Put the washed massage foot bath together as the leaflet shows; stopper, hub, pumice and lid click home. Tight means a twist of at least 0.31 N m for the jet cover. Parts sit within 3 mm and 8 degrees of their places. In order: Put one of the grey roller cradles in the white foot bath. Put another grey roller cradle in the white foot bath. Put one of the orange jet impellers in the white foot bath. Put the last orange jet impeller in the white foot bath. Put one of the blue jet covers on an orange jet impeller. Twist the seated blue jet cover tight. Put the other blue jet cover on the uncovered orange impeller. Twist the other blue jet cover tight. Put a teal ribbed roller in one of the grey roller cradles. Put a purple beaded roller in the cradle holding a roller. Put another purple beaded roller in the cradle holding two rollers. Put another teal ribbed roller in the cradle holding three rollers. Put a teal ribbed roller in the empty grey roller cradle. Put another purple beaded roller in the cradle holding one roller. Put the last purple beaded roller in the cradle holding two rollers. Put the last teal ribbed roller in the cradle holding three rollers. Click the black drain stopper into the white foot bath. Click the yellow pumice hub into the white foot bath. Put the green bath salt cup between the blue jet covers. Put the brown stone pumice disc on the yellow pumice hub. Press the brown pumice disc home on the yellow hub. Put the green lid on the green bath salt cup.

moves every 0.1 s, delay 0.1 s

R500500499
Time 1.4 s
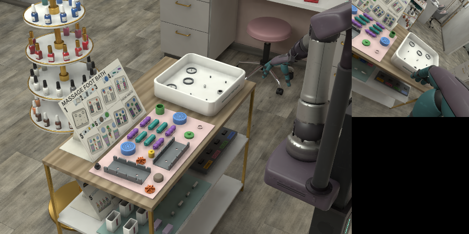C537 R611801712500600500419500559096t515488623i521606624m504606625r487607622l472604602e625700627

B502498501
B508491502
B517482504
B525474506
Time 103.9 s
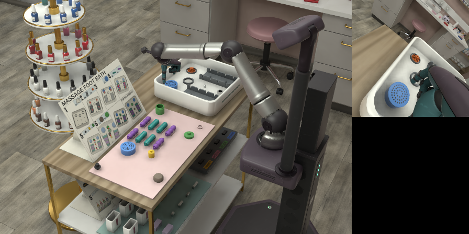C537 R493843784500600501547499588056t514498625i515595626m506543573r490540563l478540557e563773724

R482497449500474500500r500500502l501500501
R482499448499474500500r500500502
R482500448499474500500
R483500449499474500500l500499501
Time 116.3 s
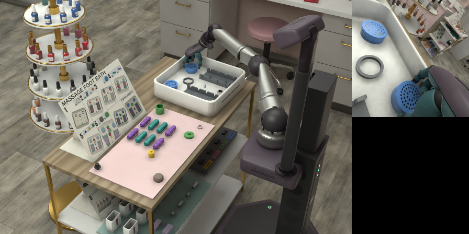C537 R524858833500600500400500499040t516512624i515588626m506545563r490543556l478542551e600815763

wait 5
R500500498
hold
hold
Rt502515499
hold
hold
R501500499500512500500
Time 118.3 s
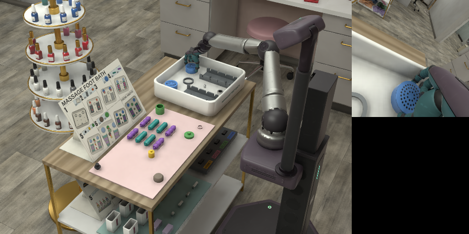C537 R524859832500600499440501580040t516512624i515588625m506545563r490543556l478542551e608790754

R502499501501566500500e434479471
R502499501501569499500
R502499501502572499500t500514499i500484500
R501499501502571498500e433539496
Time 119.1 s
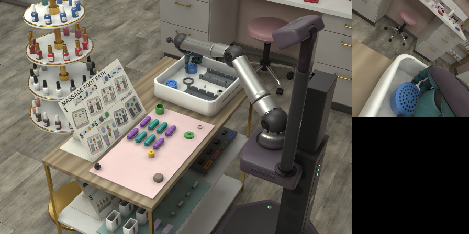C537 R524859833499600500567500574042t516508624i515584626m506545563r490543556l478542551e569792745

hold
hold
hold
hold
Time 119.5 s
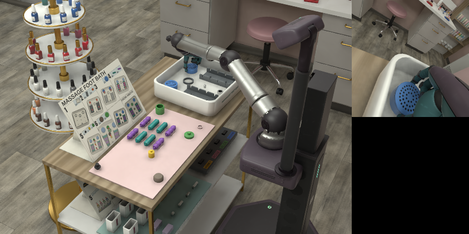C537 R524859832499600500574500567041t516509624i516585626m506545563r490543556l478542551e565798746

R501499499500500500500
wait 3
R502499499499499500500t501516499i500491500
R503499499499498499500t500507500i500496500
R503499499499497499500t500499500i500501500
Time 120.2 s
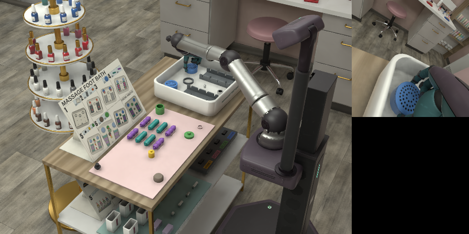C537 R524859832499600501574500567041t516509624i515585626m506545563r490543556l478542551e565798745

R503499499499494499500t500497500i500503500
R502499499499485500500t499496500i500505500
R501500498499473500500t499495500m500499504r500499504l501498502
R501499498500457500500t498496500i500503500m500500506l500499503
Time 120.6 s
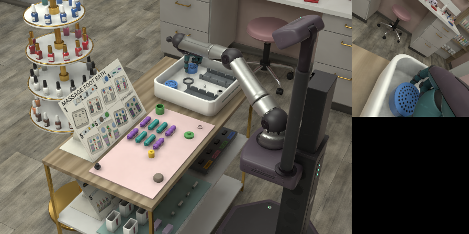C537 R524859833500600500567500574048t516504624i515589626m506545563r490543556l478542551e566795745

R501499498500444500500t499498500m500500506r500497504l501498505e552456498
R501499498500435501500t499500500m500500506r500499505l500499504
R500499497500431501500t500501500m500499505r500499505
R499499497500432501500r500500504l500500502
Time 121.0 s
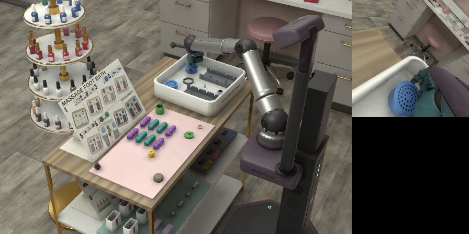C537 R525859833501600499514501599052t515501624i515591626m506544571r490540562l478540556e581782744

R499498498501435501500m500499502e566515526
R499497499501437502500i500501499l501500502
R501496501501438502500r500500501
R502495502501438502500
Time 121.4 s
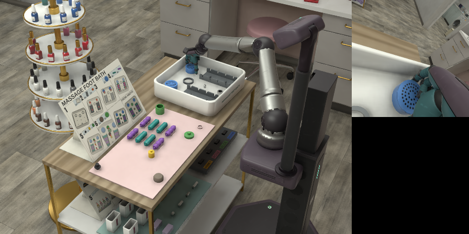C537 R524860831502600499445502583050t515502624i515592625m506543574r490540565l479539559e601784750

R502496502500438502500
R502497501500439502500
R502499500499445502500
R502500499499456502500
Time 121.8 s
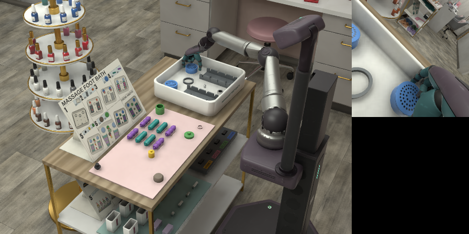C537 R524858832502600500408502538051t515502624i515592625m506543574r490540566l479539559e609802760

R501501498499472502500
hold
R501500498500494500500
R501499499500498500500
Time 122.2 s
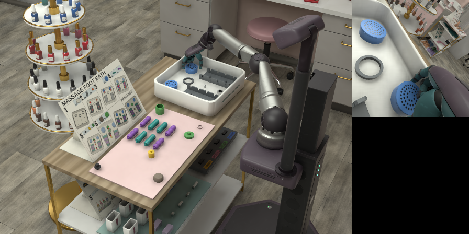C537 R524859832500600500400500500051t515502624i515592625m506543574r490540566l479539559e601812762

hold
hold
hold
Rt500505500i500493500
hold
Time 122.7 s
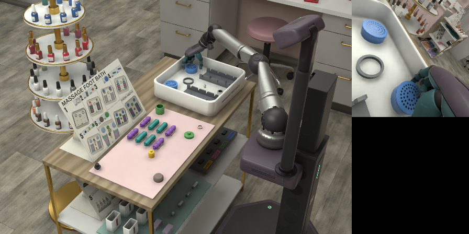C537 R524859832500600500400500499050t515502624i515592625m506543574r490540566l479539559e600813762

Rt500505500i500493500
Rt500505500i500499500
Rt500505500
Rt500504500
Rt500504500
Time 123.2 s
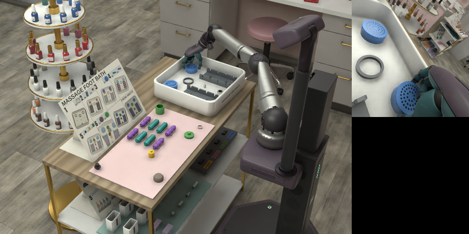C537 R524859832500600500400500499041t515510624i515589625m506543574r490540566l479539559e599813762

Ri500492501
Rt500509499i500486500m500500497r500500497l500500498
Rt501515499i501480499
R501499499500504500500m500500497r500500497l501500497
R501499499500515500500t501516499m500500497r500500497e522492500
R501499499500528500500m500500497r500500497l501501498
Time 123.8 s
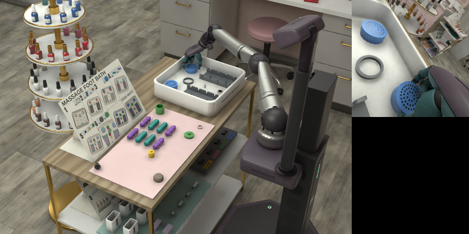C537 R524859832500600500400500501039t515511624i515586625m506543571r490540563l479540556e600812762

R501499499500542500500m500500497r500500497l500500498
R501499498501553500500m500500497r500500497l500500498
R501499498501558500500e509440477
R501499498501560501500m500500497r500501497l500501498
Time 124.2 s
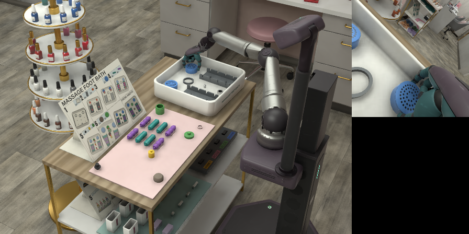C537 R524859832501600499411501545039t515511625i516586625m506543567r490540559l479540554e610803760

R502500498500560501500
R502500499500562501500e449451465
R502499499501563500500m500501498r499501499l500501499
R502499500501567500500
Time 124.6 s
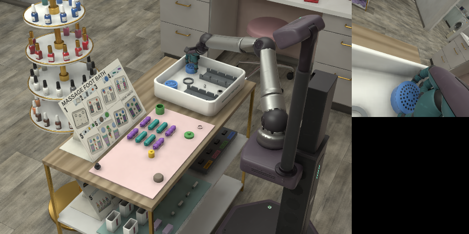C537 R524859832500600499457501590039t515511625i516586625m506543564r490541557l479541552e602784751

R502498500501570499500e431504480
R502498500501572499500m500501500r500502499
R502498500501570499500
R502498499501561498500
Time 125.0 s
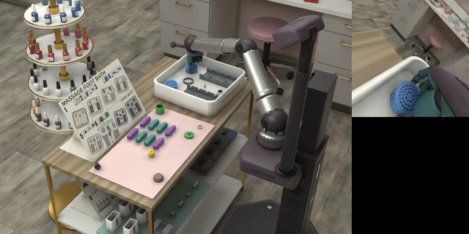C537 R524859832499600499531502595041t516509625i516584625m506545563r490542556l478542551e581782744

R502498498501548498500i500486499
R502498497500530499500
hold
R502499498
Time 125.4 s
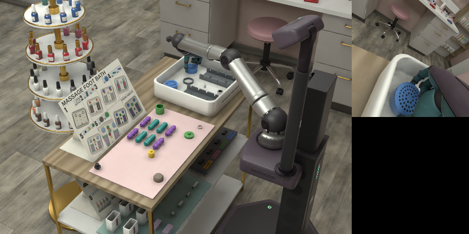C537 R524859833500600500573500569041t516508625i516583625m506545563r490543556l478542551e565796745

hold
hold
hold
R501499499500500500500
hold
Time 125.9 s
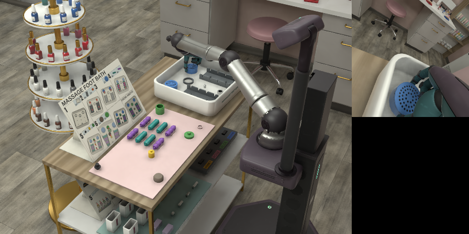C537 R524859832500600500575500566041t516508625i516583625m506545563r490543556l478542551e564798745

hold
hold
R501499499500500500500
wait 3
R502499498500499500500t500516498i500489499
R502498498499497500500t500507500i500495500
R502498498499496499500t500499500i500501500
R502498498499493500500t500497500i500502500
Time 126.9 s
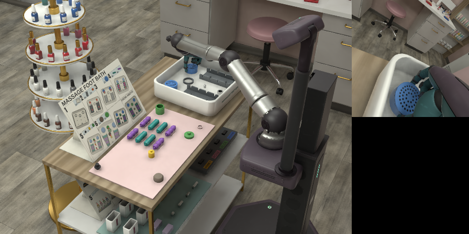C537 R524859832500600501574500567042t516508624i516584625m506545563r490543556l478542551e564798745

R501499498500484500500t499496500i500505500
R501499499500472500500t499495500i500507500m500499504r500498504l500498502
R500500499500457500500t499495500m500500506r500499504l501497503
R501500499499444500500t499499500m500500506r500498507l501498505e550457498
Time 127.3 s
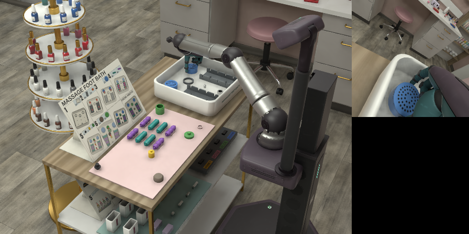C537 R524859832500600500564500577049t516503625i516589626m506545564r490542557l478541552e568792744

R500499498500435500500i499500500m500500506l500500504
R500499497500431501500i499500500m500499505r500500503l500500503
R499499497500432501500r500500502e568496519
R499498497500435501500r500500502l500500502
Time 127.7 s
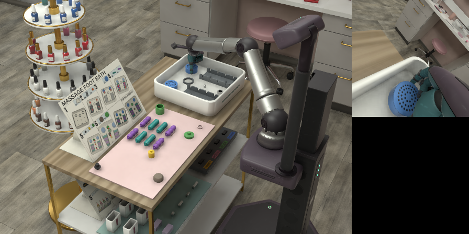C537 R525859833501600499504501600051t515501625i515592626m506544572r490541563l478539557e584780744

R499497499501437502500m500500501
R500496500501438502500r500500501
R501496501501438503500l501500501e544561536
R502496502500437503500e523570533
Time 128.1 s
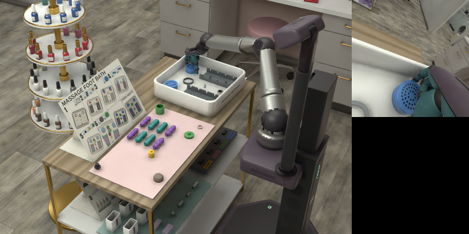C537 R524859832502600499438502579051t515501625i515592626m506544574r490541565l478539559e604786752

R503497502500439503500e499568527
R503498501499445502500
R502500499499456502500
R501500498499471502500
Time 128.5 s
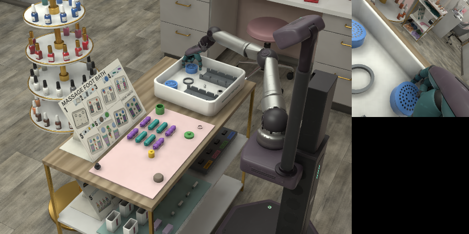C537 R524858833501600500403501524051t515502625i515592626m506544574r490541566l479539559e607806761

hold
hold
R501499498
hold
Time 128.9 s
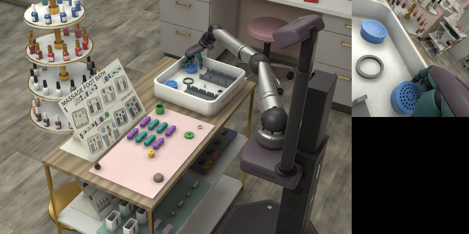C537 R524859832500600500400500499051t515502625i515592626m506544574r490541566l479539559e600813762

hold
Rt500504500i500496500
hold
Rt500504500i500496500
Rt500504500i500501500
Rt500504500
hold
Rt500503500
Rt500503500
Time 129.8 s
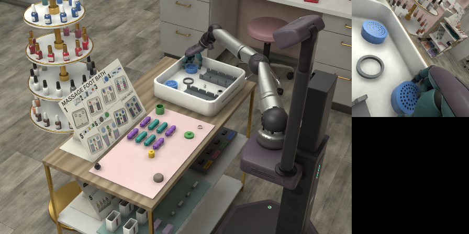C537 R524859832500600500400500499042t515510625i515590625m506544574r490541566l479539559e600813762

Rt500503500
Rt500503500
Rt500501500i500498500
Rt501506499i501492500m500500498r500500499l500500499
Rt501513499i501486500m500500497r500500497l500500497
Rt501515499i501484500m500500497
R500499499500504500500t501517498i501483499m500500497r500500497l501500497
R500499499500515500500m500500497r500500497
R500499499500528499500m500500497l501501498
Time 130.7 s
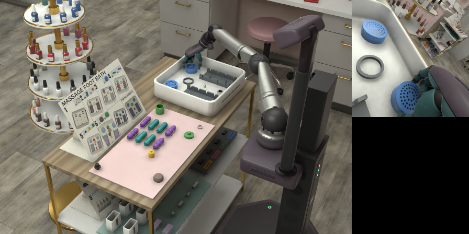C537 R524859832500600500400500499039t515512624i515588625m506544571r490540563l479539557e600813762

R501499498501544499500m500500497r500500497l500500498
R501499498501555500500e527447483
R501499498501560501500t501517498i500485500m500500497r500501497l500500498
R501500498500561501500
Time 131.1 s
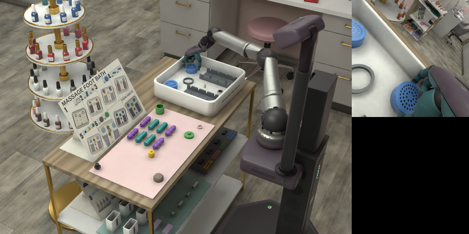C537 R524859832501600500408501539039t515511624i516587625m506544567r490540559l479539554e610802760

R501500499500561501500m500500497
R501499499500561501500t501517498m500501498r499501498l500501499e446453465
R502499500501563500500
R502499500501567500500
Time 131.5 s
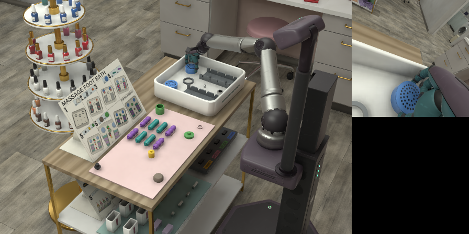C537 R524859832500600499451501587039t515512624i515587626m506544563r490541557l479540552e601783750

R502498501501570499500i501484499r500501499l500501499e431507481
R502498501501572499500
R502498500501569499500
R502498499501561499500
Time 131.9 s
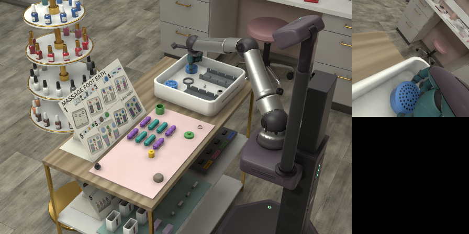C537 R524859832499600499523501597040t516510624i516586625m506545563r490542556l478541551e580782743

R502498499500547499500i500488500
R502498498500529499500
hold
hold
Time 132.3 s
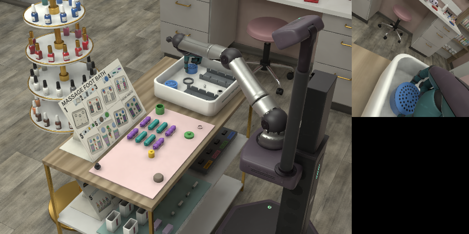C537 R524859832499600501571500570040t515509624i516585626m506545563r490543556l478542551e565796744

hold
hold
R501499499500500500500
hold
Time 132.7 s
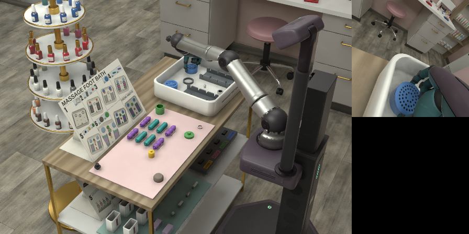C537 R524859832500600501575500567040t515509624i516585626m506545563r490543556l478542551e563798744

hold
hold
R501499499500500500500
hold
Rt503519498i500488499
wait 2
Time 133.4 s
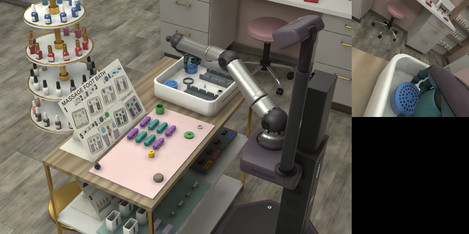C537 R523859832500600502574499567040t515510624i516585626m506545563r490543556l478542551e563798744

R502499499499499500500t501510500i500493500
R503498499498498500500t499501500i500499500
R504498499498497500500t499498500i500502500
R503499499498494500500t499497500i500504500
